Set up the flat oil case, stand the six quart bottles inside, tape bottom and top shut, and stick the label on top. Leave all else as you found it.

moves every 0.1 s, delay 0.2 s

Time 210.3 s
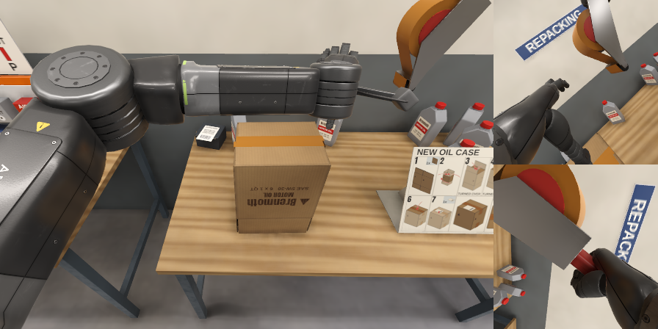C543 R630513391573555541452497588000t521560607i520539576m505539565r490533562l478533561e616531291 L555557371522581555470559425096t515537607i521370607m504370608r487369605l470376585e460530312 E500543

B492535500
L499498498 B493530500
B494524500
B495519500
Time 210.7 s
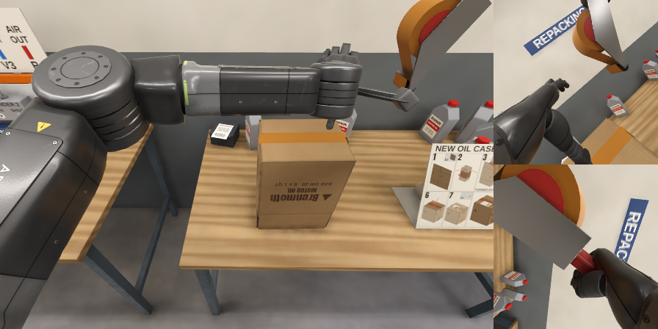C543 R630513391573555541452497588000t521560607i520539576m505539565r490533562l478533561e615531290 L555558371522581555470559425096t515537607i521370607m504370608r487369605l470376585e460530312 E500543

B497513500
B499507499
B501495500
B503486501
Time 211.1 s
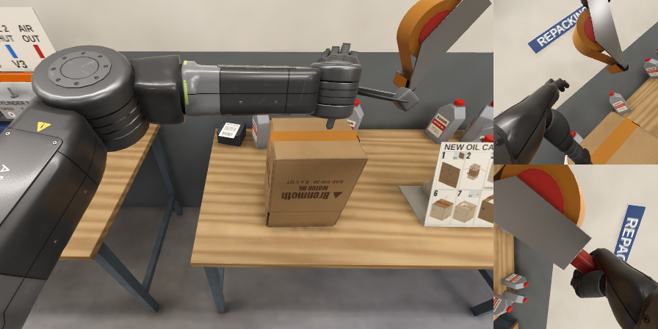C543 R630513391573555541452497588000t521560607i520539576m505539565r490533562l478533561e614531290 L555557371522581555470559425096t515537607i521370607m504370608r487369605l470376585e459530311 E500543

B503487501
hold
hold
hold
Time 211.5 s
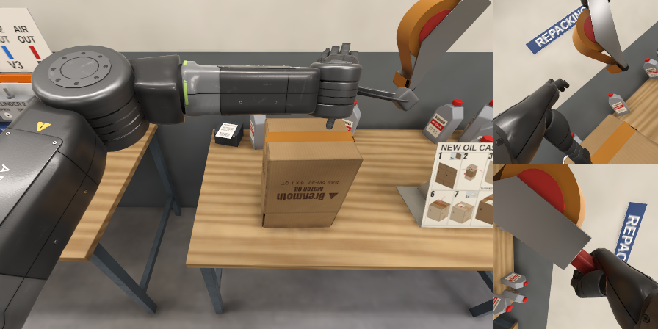C543 R630514391573555541452497588000t521560607i520539576m505539565r490533562l478533561e611531290 L554558371521581555470559425096t515537607i521370607m504370608r487369605l470376585e456530311 E500543

hold
hold
hold
hold
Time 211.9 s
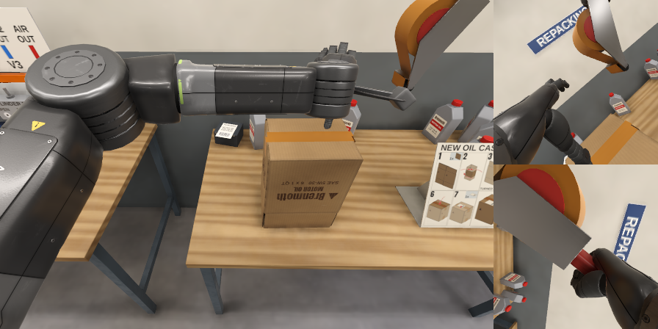C543 R629512391573554542452497588000t521560607i520539576m505539565r490533562l478533561e614531290 L554557371522580555470559425096t515537607i521370607m504370608r487369605l470376585e457530312 E500543

hold
hold
R495496497 L496498498
L497498498
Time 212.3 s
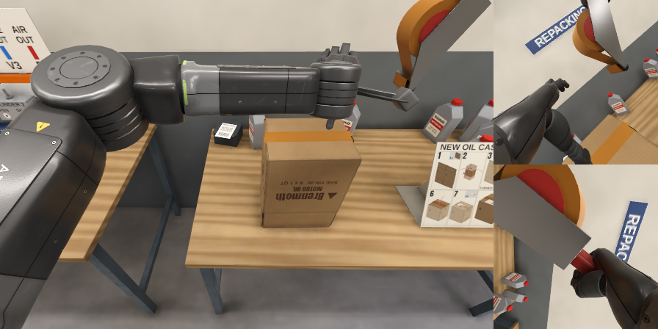C543 R630514391573555541452497588000t521560607i520539576m505539565r490533562l478533561e612531289 L554558371522581555470559425096t515537607i521370607m504370608r487369605l470376585e457530311 E500543

hold
hold
hold
hold
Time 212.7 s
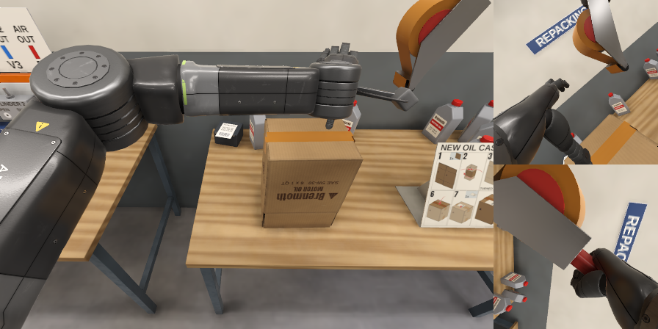C543 R630513391573555541452497588000t521560607i520539576m505539565r490533562l478533561e613531290 L554558371522581555470559425096t515537607i521370607m504370608r487369605l470376585e457530311 E500543

hold
hold
Lt500499500
Lt520490506i501498498m500498500
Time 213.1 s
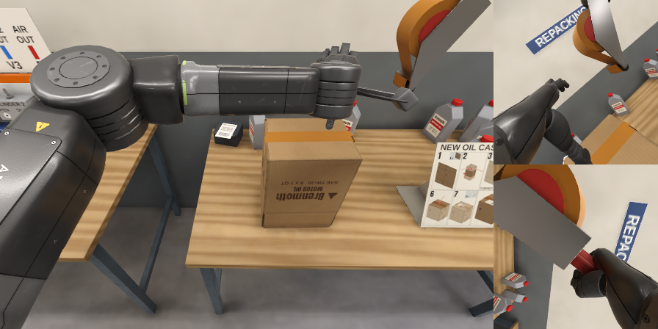C543 R630513391573555541452497588000t521560607i520539576m505539565r490533562l478533561e613531290 L554558371522581555470559425096t515537607i521370607m504370608r487369605l470376585e457530311 E500543

Lt550458509i503493495m500491500r499497499l499499499
Lt564425496i504489493m500486499r498493498l496500499
Lt544401473i504492494m500483495r496489494l493501500
Lt500402459i503494495m500487495r496490494l492501500
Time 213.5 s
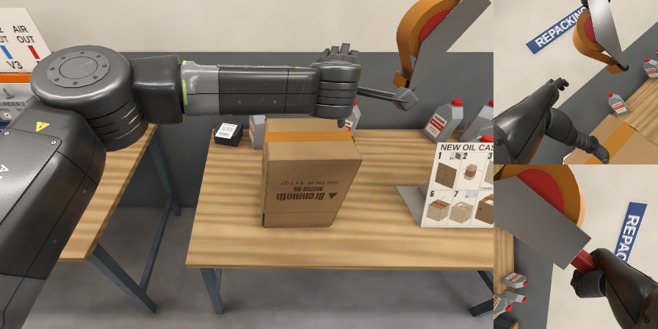C543 R630513391573555541452497588000t521560607i520539576m505539565r490533562l478533561e613531290 L554558371522581555470559425096t552512616i523365604m504363608r487367604l469376584e457530311 E500543

Lt473432470l494501500
Lt471467486m500498498l497500500
Lt484491499
R497497498 L498500498t493497500
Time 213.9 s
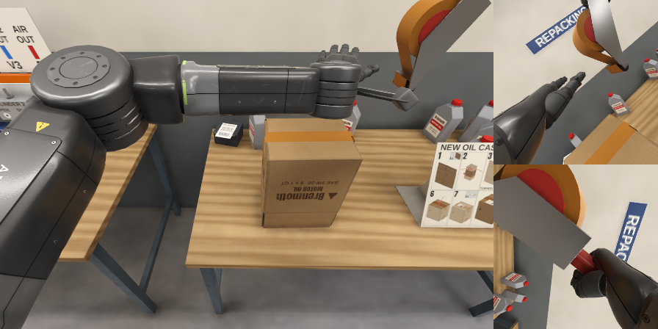C543 R630513391573555541452497588000t521560607i520539576m505539565r490533562l478533561e613531290 L554558371522581555470559425035t567402575i527356597m504347603r483355597l462379588e457530311 E500543

R494496497500500501500 L498508498l499499498e501513503
R489495496500500500500 L497519497499500501500e499523505
R482494494500501499500 L495536496497501501500l500498498e496537507
R476493493500501498500 L493548496496501501500e497545507
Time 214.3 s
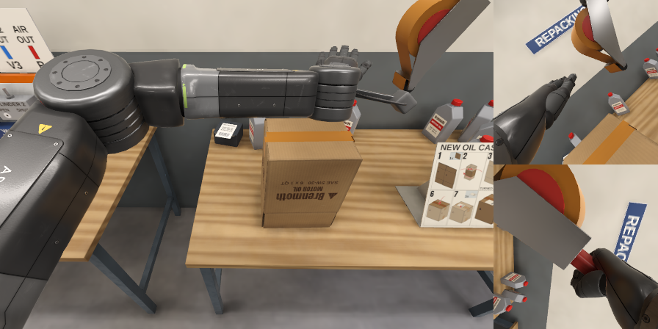C543 R629513391573554541452497588000t521560607i520539576m505539565r490533562l478533561e612531290 L554560371522581555470559425030t556396574i527356597m504347602r482355597l460379588e457531312 E500543

R470492493500501497500 L492557495496501501500
R466491493500501496500 L493556494496501501500l500500499e496547502
R458491493500501495500 L494554494496500502500l499500499
R451491494500500494500 L496549495495500502500l500500499
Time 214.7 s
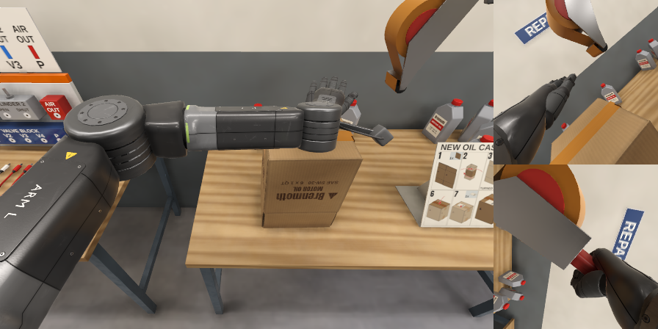C543 R620511389576550541453499588000t521560607i520539576m505539565r490533562l478533561e612531290 L552578369521584551468555423030t556396574i527356597m504347601r482355597l461377586e455546314 E500543

R442492495500500494500 L497542496495500502500l500500499e502534496
R438494496500500493500 L497535497495500502500e504529496
R434497497500500493500 L498527497496500502500l500500499
R434500497500500492500 L498518497497500501500l499497496
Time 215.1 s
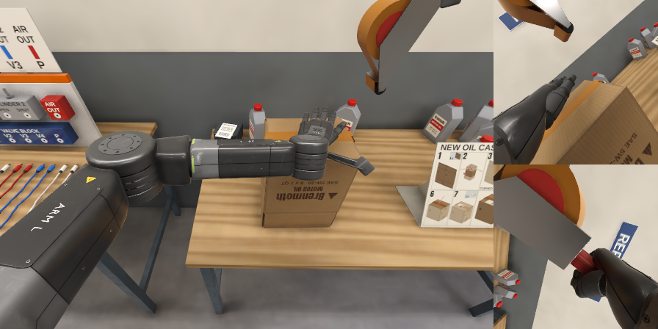C543 R602508388581543541453503588000t521560607i520539576m505539565r490533562l478533561e608530293 L551597368519587545466549419030t556396574i527356597m504347601r482355598l461380589e454560314 E500543

R434502496499500493500 L498514497497500501500l499496495
R435504496499501493500e465492517 L498512497497500501500
R434505496500500493500e463492516 L499509497498500501500
R434507496500500492500e459493516 L499507497498500501500
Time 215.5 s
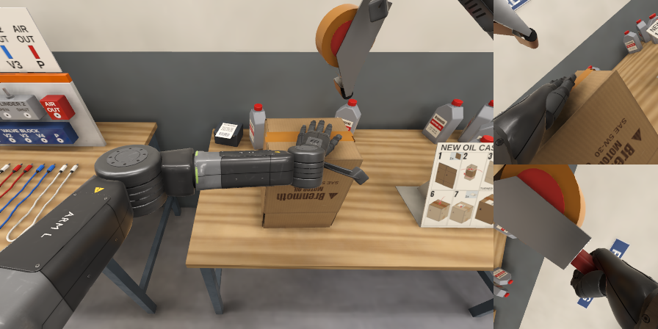C543 R578509387585533541454509588000t521560607i520539576m505539565r490533562l478533561e598528300 L551605367517590541466544417030t556396574i527356597m504347601r482355598l461380589e455566312 E500543

R434508496500500492500e456496515 L499507498498500501500
R435509497500500492500e453496514 L499506498498500501500
R435510497500500492500 L499505498m500501502
R436512497500500492500 L499506498498500500500i499503503m500501502l499498497
